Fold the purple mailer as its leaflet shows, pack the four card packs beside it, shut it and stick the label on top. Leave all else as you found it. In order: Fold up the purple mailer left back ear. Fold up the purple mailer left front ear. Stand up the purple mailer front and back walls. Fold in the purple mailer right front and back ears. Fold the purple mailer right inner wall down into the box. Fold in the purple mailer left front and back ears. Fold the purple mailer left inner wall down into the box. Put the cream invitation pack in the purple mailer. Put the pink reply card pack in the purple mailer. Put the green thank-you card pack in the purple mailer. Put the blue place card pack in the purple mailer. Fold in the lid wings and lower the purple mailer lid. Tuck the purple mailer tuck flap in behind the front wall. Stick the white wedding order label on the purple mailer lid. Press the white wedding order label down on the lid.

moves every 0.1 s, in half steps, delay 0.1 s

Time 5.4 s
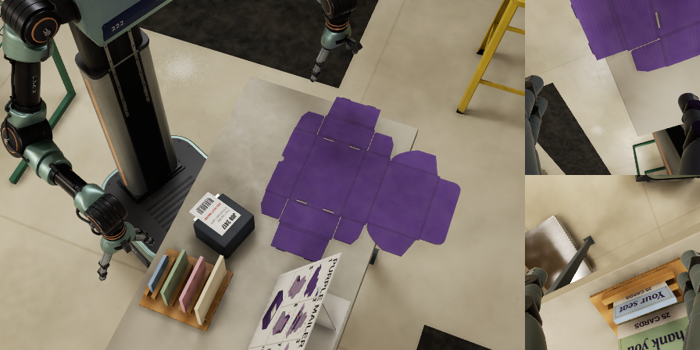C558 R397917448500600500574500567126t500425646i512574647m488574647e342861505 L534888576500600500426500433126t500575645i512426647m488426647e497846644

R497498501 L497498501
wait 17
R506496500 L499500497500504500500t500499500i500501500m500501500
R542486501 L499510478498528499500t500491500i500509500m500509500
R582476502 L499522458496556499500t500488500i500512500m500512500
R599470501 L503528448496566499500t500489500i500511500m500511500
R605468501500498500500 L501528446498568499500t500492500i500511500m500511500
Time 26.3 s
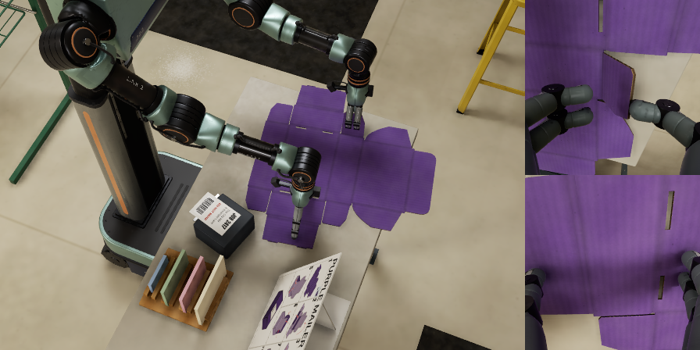C558 R508934487497600502524499597126t500424646i512574646m488575647e438851504 L549923551500599486524514596030t500522627i512475631m488475631e479852593

Rt500509503i500499501m500492503 L501488496496500501500t500500502
Rt500509503 L509490524491500501500t500501502
L516514547488500504500t500503502
Rt500509503m500491503 L517542556484500505500t500504501
L513560542488500504500
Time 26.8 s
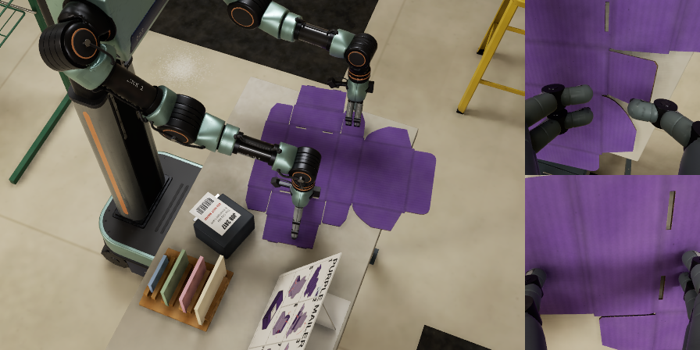C558 R508935487496600501524500597126t500424645i512575646m488575646e438851504 L550923556498598479524521595031t500523629i512475631m488475631e480854601

Rm500491503 L508564522493500502500
L501546490
Rt500510504m500491503 L494526466
Rt500511504m500490503 L495500452502500494500
L494484449504500489500
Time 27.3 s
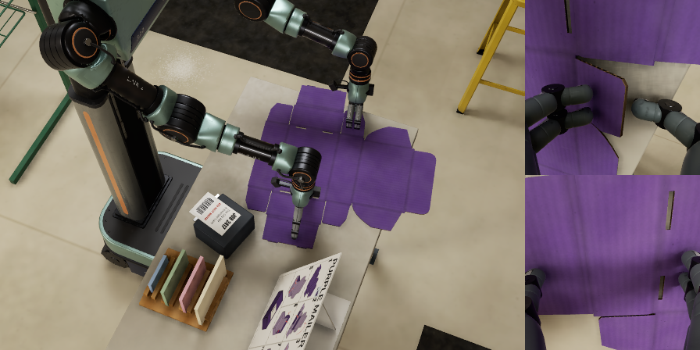C558 R508935487496600502524499597126t500424645i512574647m488575646e438851504 L551934557497596474524526594033t500526630i512475631m488475631e484851600

L491476444508500488500
Rm500490504 L493474445512498489500
Rt500512504 L498484463510498495500
hold
Ri500498501m500489505
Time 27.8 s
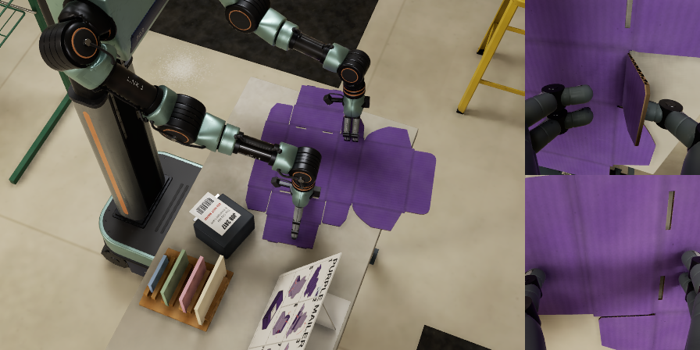C558 R508935487496600501524500597126t500424645i512575646m488575646e438850505 L549929545506598481525517595034t500526630i512475631m488475631e478852592

R481540506 L503502499t500499499
Rm500488505
Rt500512505
Rm500488504 Lt500498500
L503504497
Rm500488504
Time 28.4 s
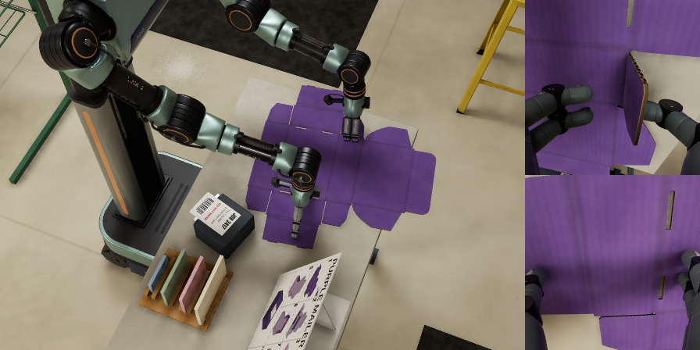C558 R508934487496600501524499597126t500424646i512574647m488575646e438851504 L549929545506598480525518595034t500526630i512475631m488475631e478852592

hold
Rm500487504
L501502496
Rt500513504 L503502499t500501500i500505500m500505500
L504502501
Ri500498501 L504502506501500503500i500505500m500505500
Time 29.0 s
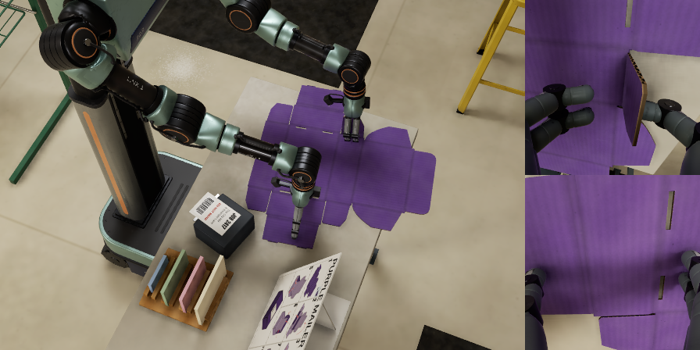C558 R508935487496600501524500597126t500424645i512574647m488575646e438850504 L549929546506598481525518595031t500526630i512478631m488478631e478852592

L504502508i500505500m500505500
Rm500486505 L504502506501500503500i500505500m500505500
L504502506501500503500i500505500m500505500
Ri500497500 L505500504501500503500i500505500m500505500
Rt500514504 L502502501i500505500m500505500
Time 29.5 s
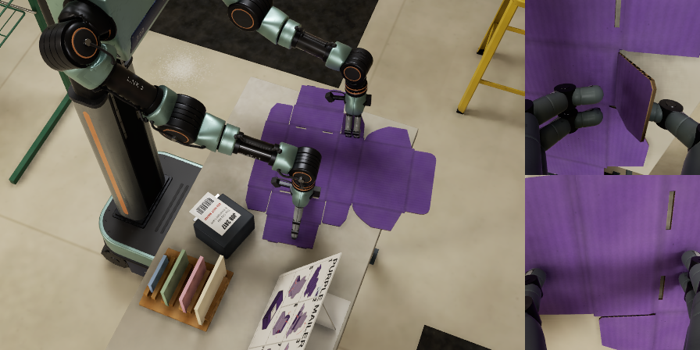C558 R508935487496600501524500597126t500424645i512574647m488575646e438850504 L550929548504598481525517595025t500527630i512485631m488485631e479852593

Rm500485505 Li500505500m500505500
Li500505500m500505500
Ri500498501 Li500505500m500505500
Rt500514505 Li500505500m500505500
Ri500498502m500484505 Lt500495500i500500499m500500499
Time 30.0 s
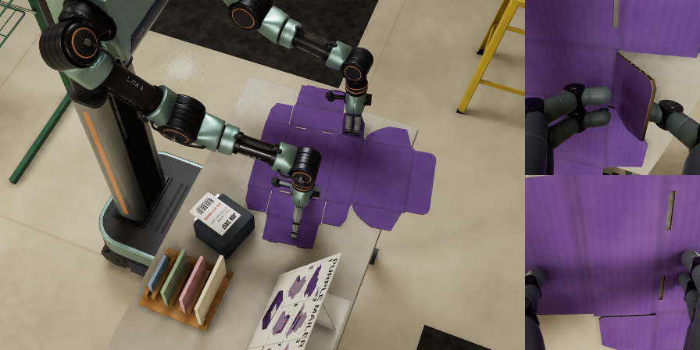C558 R508935487496600502524499597126t500424645i512574646m488575646e438851504 L550929548503598481524517595017t500526630i512493631m488493631e480852593

Rt500515505 Lt500492499i500501499m500501499
Lt500490497i500502498m500502498
Lt500490496i500505497m500505497
hold
Rt500516506m500484506 L501500498t500493498i500505499m500505499
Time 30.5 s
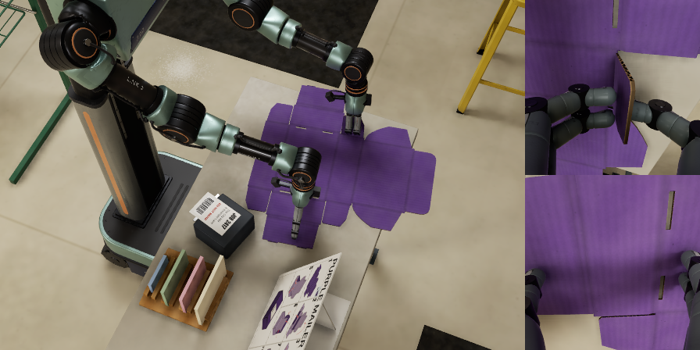C558 R508935487496600502524499597126t500424645i512574647m488575646e438851504 L550930548503598481524517595003t500516627i512496628m488496628e480852593

Rm500483506 L494494500499500491500i500505499m500504499
L487490502495502484500t500495498m500505499
L482488503494502481500t500494497i500506498m500506498
L480490504494500481500t500493497
Ri500498500 L478492503492500480500i500506497m500506498
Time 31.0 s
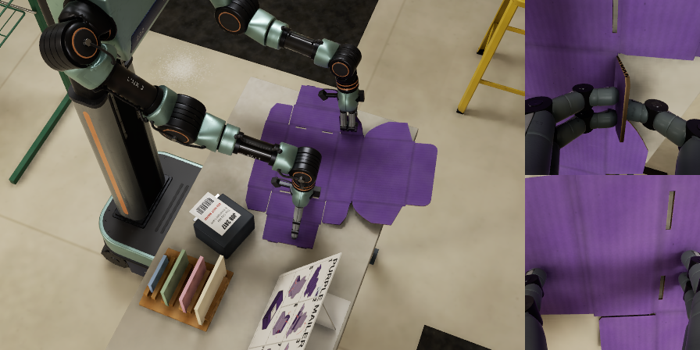C558 R508934487496600502524499597126t500425646i512574647m488575647e438851504 L547927549517596477528518594000t500514629i512498630m488498629e467860597

Rm500482505 L477494505489500482500t500492496
L475496504489498484500i500507496m500507497
L473498506489498484500
L473502504490498486500
Rm500482505 L473506504491498489500
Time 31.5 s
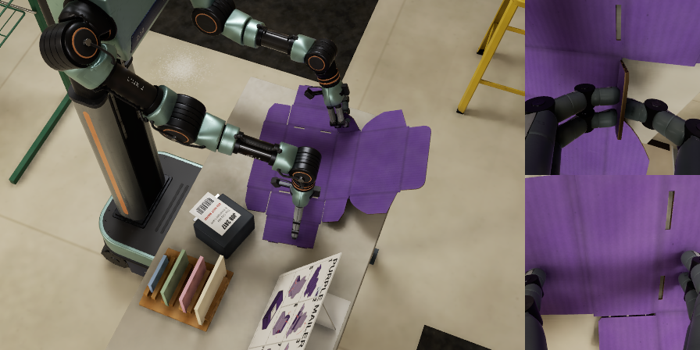C558 R508935487496600501523499597126t500424645i512574646m488575646e438851505 L541925550533589467530523592000t500514630i512500630m488499630e451866603

Ri500498501 L473508504493498489500
Rm500481506 L471512505493498489500
Rm500481506 L464520507492496487500
L460528508491496484500i500504497m500507496
Rt500515505 L461536508493498489500
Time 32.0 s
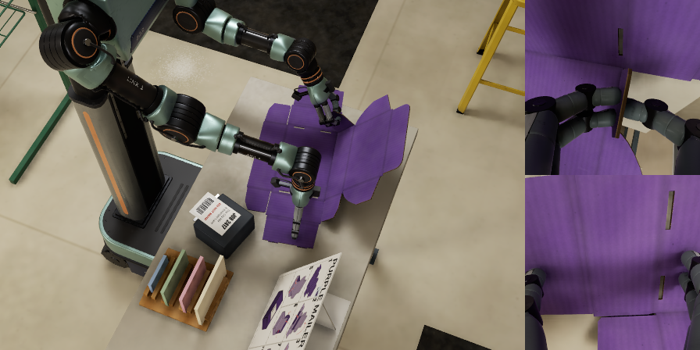C558 R508935487496600501523499597126t500424645i512574646m488575646e438850504 L535926552546580461532526591000t500515630i512500630m488497631e437868608

L466542506496498494500
Rm500480506 L473546506497498497500
L477542505m500511494
L496520499503500511500
Ri500499501 L514496496505502523500
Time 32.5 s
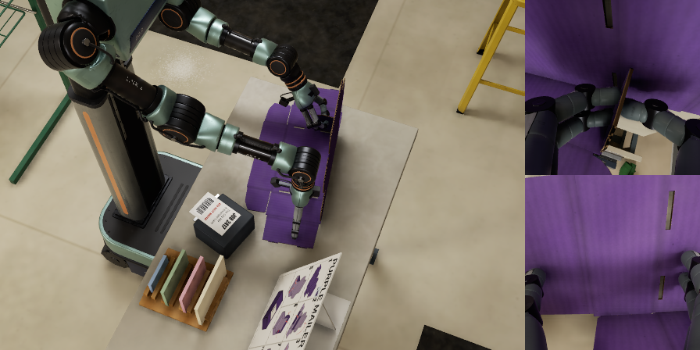C558 R508935487496600501523499597126t500424645i512574646m488575646e439850504 L529932553548578460532527591000t500514629i512499630m488495631e431868609

L523484495506502527500
L526482492505502529500
L526486492506504527500
Rm500479507 L527490490506504527500
L525490489506504527500
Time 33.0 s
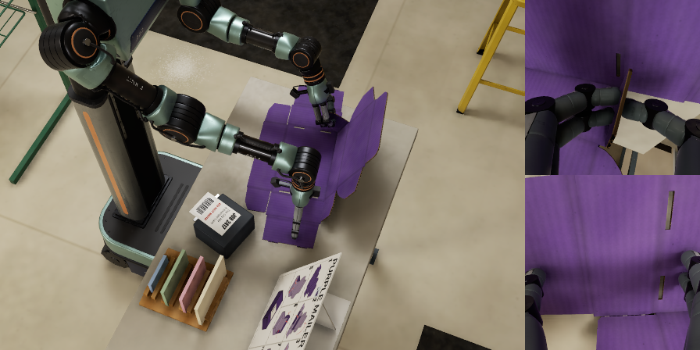C558 R508935487496600502523499597126t500424645i512574647m488575646e438850504 L534927552526589463528529591000t500514629i512500629m488496632e448867607

L524492491504502525500
Rm500479506 L517494493501500515500i500504499m500511492
L508498496501500504500
hold
hold
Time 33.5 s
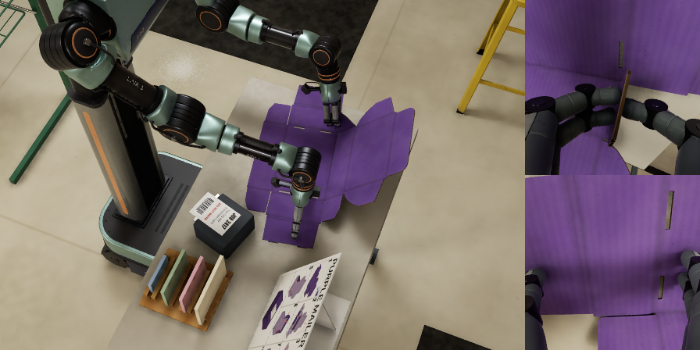C558 R508934487496600502523499597126t500424645i512574647m488574647e438851504 L536926552514593466526530592000t500514629i512500630m488497632e457865605

Rt500515504 L503500499t500494497i500502499m500508494
Ri500499500 Lt500498499i500501499m500502498
L504500501t500501500i500499500m500499500
Rt500515505m500478505 L503500503t500502500i500497500m500498500
L503500503t500503499i500496500m500497500
